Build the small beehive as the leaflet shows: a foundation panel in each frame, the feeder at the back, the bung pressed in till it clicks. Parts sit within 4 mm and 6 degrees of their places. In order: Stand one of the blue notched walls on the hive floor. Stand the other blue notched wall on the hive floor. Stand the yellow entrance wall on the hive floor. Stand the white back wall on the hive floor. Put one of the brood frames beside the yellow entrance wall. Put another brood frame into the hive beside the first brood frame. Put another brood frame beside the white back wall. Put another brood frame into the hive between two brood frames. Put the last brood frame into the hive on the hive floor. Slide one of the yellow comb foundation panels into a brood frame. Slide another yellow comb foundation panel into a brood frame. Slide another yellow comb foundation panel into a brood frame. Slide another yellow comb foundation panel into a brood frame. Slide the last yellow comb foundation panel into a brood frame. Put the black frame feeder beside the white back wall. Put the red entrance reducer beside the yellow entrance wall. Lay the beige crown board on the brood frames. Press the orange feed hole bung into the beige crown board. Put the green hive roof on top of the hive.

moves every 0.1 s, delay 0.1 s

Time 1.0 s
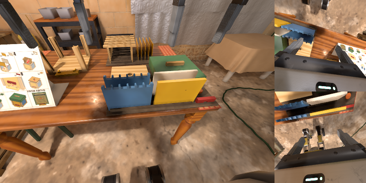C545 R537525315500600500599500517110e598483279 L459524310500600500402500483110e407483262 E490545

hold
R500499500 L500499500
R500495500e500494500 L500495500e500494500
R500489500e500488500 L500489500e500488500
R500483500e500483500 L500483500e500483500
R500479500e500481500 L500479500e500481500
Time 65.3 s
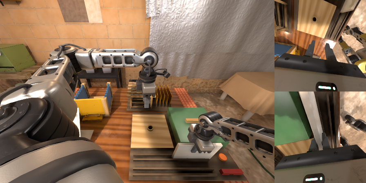C535 R570634311500600500500500400014e587545249 L512584339500600500509500400034e440532340 E546535

hold
R500489500 L512500493
R500476500 L524500487
R501465501 L534500481
R501459498500501500500 L538500479
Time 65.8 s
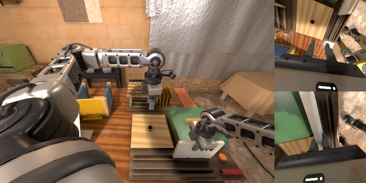C535 R570627311500600500500500400014e588541249 L519584336500600500509500400034e445531342 E546535

R504460486500504500500 L535500481
R509466472500506500500 L528500484
R513475461500509500500 L519499489
R515481454500511500500e525473465 L511499494
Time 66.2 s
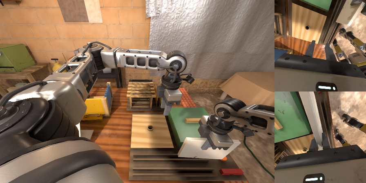C535 R573611303500600501493501400014e595529242 L533584328500600500509500400034e461530344 E546535

R515485451499512500500e523475461 L505500497
R515486451499512500500e520479460
R516486451499512500500
R516486451499512500500
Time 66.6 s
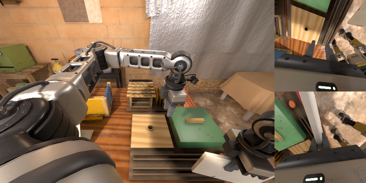C535 R579604282500600500476500403014e606518225 L535584327500600500509500400034e465530344 E546535

R516486450499512500500
R516486450500512500500
R516486451500512500500
R515486451499512500500e505503441
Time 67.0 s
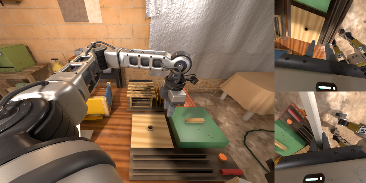C535 R586598260500600501458501409014e612513203 L535584327500600500509500400034e465530344 E546535

R515486452499512500500e502511438
R515487455499511500500e498517440
R513489461499509500500e494517449
R510492469499508500500
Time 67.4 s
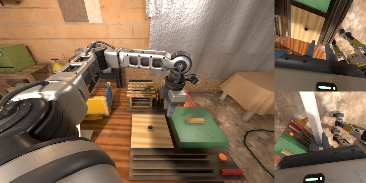C535 R593592240500600501444500417014e613517176 L535584327500600500509500400034e465530344 E546535

R507494479499505500500
R504496488499503500500
R502498494
hold
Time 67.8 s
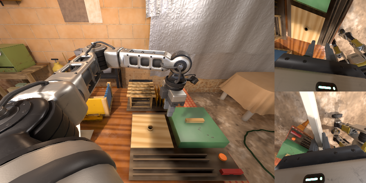C535 R595590232499600500438500422014e610521163 L535584327500600500509500400034e465530344 E546535

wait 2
B500500501
B500500505
B500500512
B500500518
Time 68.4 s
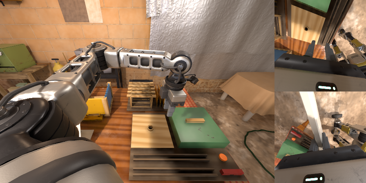C535 R595590232499600500438499422014e610521163 L535584327500600500509500400034e465530344 E546535

B500500524
R500500501 B500500530
L499500500 B500500536
B500500542
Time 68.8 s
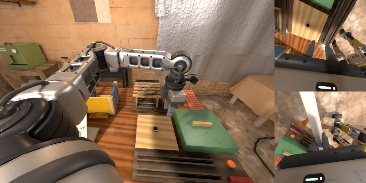C535 R595590232499600500438499422014e610521163 L535584327500600500509500400034e465530344 E546535

B500500547
L499500500500499500500 B500500552
B500500557
B500500561
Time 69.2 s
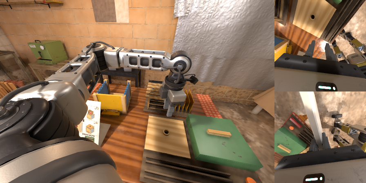C535 R595590232499600500438499422014e610521163 L535584327500600500509500400034e464530344 E546535

B500500565
B500500569
B500500572
R499499501 B500500575
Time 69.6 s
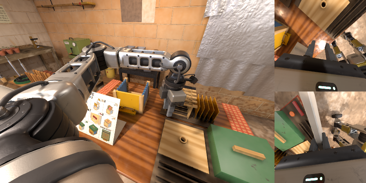C535 R595590232499600500438499422014e610521163 L534584327500600500510500400034e464530344 E546535

B500500578
R500499500 B500500580
B500500582
B500500583
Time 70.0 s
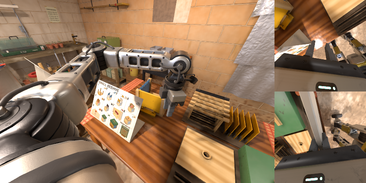C535 R595590232499600500438499422014e610521163 L534584327500600500510500400034e464530344 E546535

L499500501 B500500584
B500500584
L500500500 B500500584
B500500583
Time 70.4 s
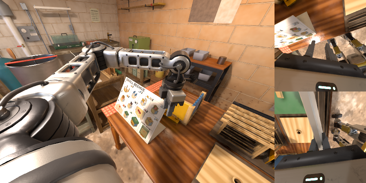C535 R595590232499600500438499422014e610521163 L534584327500600500510500400034e464530344 E546535

B500500582
B500500580
B500500578
B500500576
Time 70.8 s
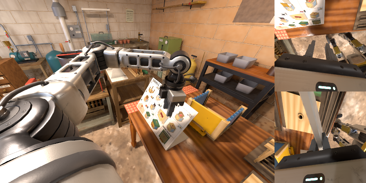C535 R595590232499600500438499422014e610521163 L534584327500600500510500400034e464530344 E546535

B500500574
B500500570
B500500566
B500500562
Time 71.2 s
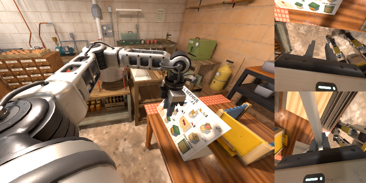C535 R595590232499600500438499422014e610521163 L534584327500600500510500400034e464530344 E546535

B500500558
B500500553
B500500548
B500500543
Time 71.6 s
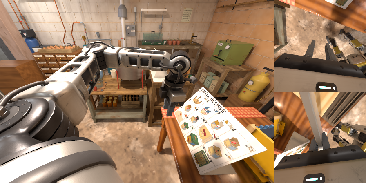C535 R595590232499600500438499422014e610521163 L534584327500600500510500400034e464530344 E546535

L501500500 B500500538
R500499499 B500500532
B500500526
L500500499 B500500520
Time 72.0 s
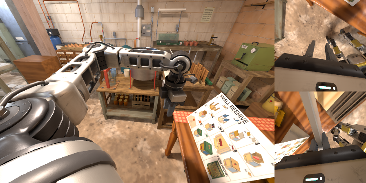C535 R595590232499600500438499422014e610521163 L535584327500600500509500400034e465530344 E546535

B500500513
L501500500500501500500 B500500507
R500500499 B499500503
B496500504
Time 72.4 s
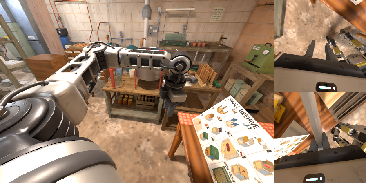C535 R595590232499600500438499422014e610521163 L535584327500600500509500400034e465530344 E546535

B490500509
B484500514
B479500519
B474499524
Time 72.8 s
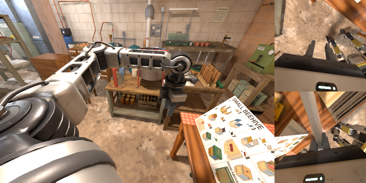C535 R595590232499600500438499422014e610521162 L535584327500600500509500400034e465530344 E546535

R500499501 L499500500 B469499529
B464499534
B460499538
B455498541
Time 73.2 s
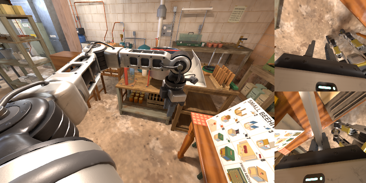C535 R595590232499600500438499422014e610521163 L535584327500600500509500400034e464530344 E546535

B451498545
L499499499 B447498549
B443497553
B440497556
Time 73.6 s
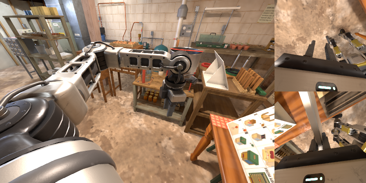C535 R595590232499600500438499422014e610521163 L535584327500600500509500400034e464530344 E546535

B437496558
B435496560
B432496563
R500499500 B431496565
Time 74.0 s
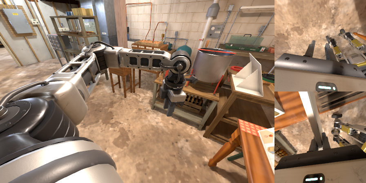C535 R595590232499600500438499422014e610521163 L535584327500600500509500400034e464530344 E546535

L499500500500499500500 B429496566
B428496566
B427496567
B427495568
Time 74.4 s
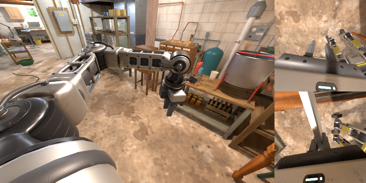C535 R595590232499600499438499422014e610521163 L534584327500600500510500400034e464530344 E546535

B427495568
B428495567
B429496566
B430496565
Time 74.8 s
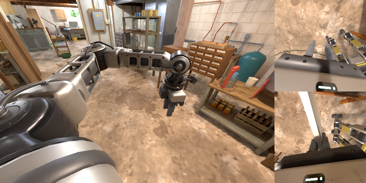C535 R595590232499600500438499422014e610521163 L534584327500600500510500400034e464530344 E546535

B432496563
B434496561
B437497559
B439497556
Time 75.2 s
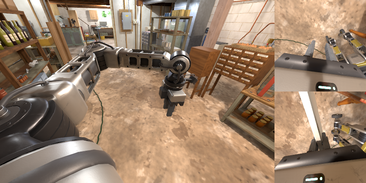C535 R595590232499600500438499422014e610521163 L535584327500600500510500400034e464530344 E546535

B443497553
B446497550
B450498547
L501500500 B454498543
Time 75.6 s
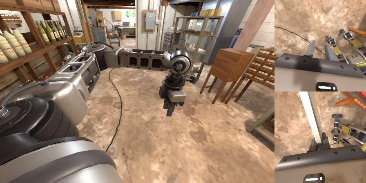C535 R595590232499600500438499422014e610521163 L535584327500600500510500400034e464530344 E546535

B459499539
B463499534
L501500500 B468499529
R500500499 B473499525
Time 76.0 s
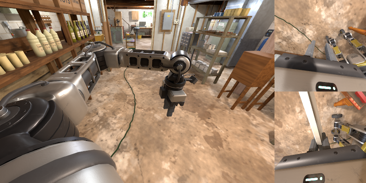C535 R595590232499600500438499422014e610521163 L535584327500600500510500400034e464530344 E546535

B478500521
B483500516
R500499500 L501501500500501500500 B488500510
B494500505
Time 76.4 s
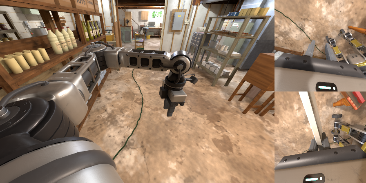C535 R595590232500600500438499422014e610521163 L535584327500600500510500400034e465530344 E546535

L501500500
hold
hold
hold
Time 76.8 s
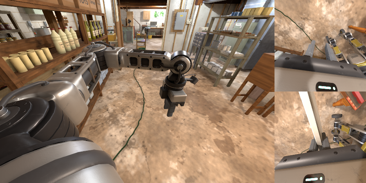C535 R595590232499600500438499422014e610521162 L535584327500600500509500400034e465530344 E546535

hold
B498500502
B494500504
B488500507
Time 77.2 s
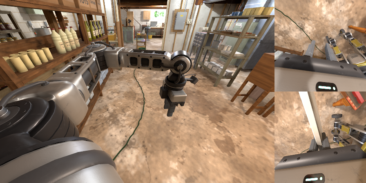C535 R595590232499600500438499422014e610521162 L535584327500600500509500400034e465530344 E546535

B483500510
B479500513
B475499516
B470499519
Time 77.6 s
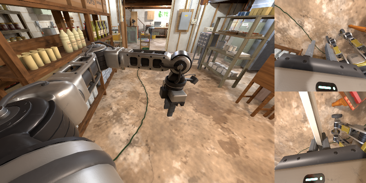C535 R595590232499600500438499422014e611521163 L535584327500600500509500400034e466530345 E546535

B466499522
R499499500 B462500524
L499500500 B458499527
B454499529
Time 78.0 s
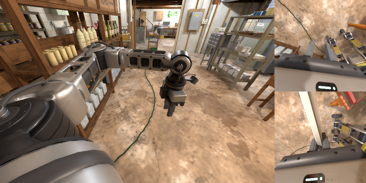C535 R595590232499600500438499422014e611521163 L535584327500600500509500400034e467530346 E546535

B450498532
B447498534
B444498536
B441498537
